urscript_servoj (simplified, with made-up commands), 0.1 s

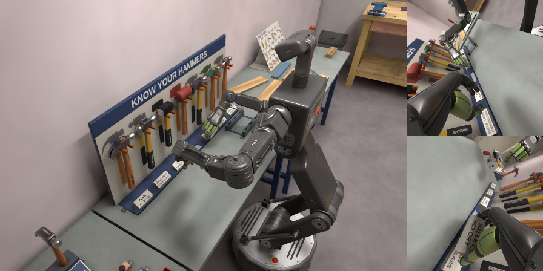R joints 27 15 -33 100 49 -77 -65, 469 -19 92, 40 3 -92, -12 99 -2, 96, tips 16 -10 124, 22 101 125, 4 101 125, -13 92 121, -27 93 107. L joints 48 97 -62 113 128 -52 -99, 358 372 200, 34 0 -94, 0 100 0, 29, tips 15 -25 124, 24 -69 125, 6 -69 125, -9 -40 66, -21 -39 59. Torso joints 446. Base. Camera -267 1195 1186, 43 -66 -62, -85 -53 -2
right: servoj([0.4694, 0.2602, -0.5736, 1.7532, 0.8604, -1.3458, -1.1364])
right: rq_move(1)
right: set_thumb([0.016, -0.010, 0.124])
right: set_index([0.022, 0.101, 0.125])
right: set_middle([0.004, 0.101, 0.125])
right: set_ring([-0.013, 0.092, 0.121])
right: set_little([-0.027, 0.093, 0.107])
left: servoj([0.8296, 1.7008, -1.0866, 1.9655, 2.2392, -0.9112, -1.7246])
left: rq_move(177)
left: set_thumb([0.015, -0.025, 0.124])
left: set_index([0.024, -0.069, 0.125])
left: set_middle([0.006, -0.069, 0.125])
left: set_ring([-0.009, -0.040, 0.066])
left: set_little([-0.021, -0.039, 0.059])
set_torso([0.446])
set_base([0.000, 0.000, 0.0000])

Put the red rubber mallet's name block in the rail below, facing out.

right: servoj([0.5495, 0.1812, -0.7106, 1.6626, 0.7748, -1.2554, -0.9902])
right: rq_move(41)
right: set_thumb([0.017, 0.022, 0.128])
right: set_index([0.020, 0.081, 0.127])
right: set_middle([0.005, 0.089, 0.126])
left: servoj([0.8296, 1.7008, -1.0862, 1.9669, 2.2385, -0.9107, -1.7231])
left: set_thumb([0.015, -0.024, 0.124])
left: set_middle([0.006, -0.070, 0.125])
